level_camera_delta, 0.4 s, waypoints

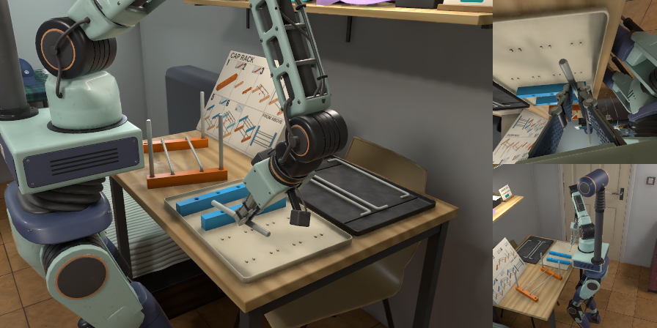R 0 409 757, -36 75 56, -76 11 -64, 11. Base. Camera 498, 0 37 93, 100 0 0

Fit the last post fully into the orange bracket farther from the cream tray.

R489460570522454468489 B500500500
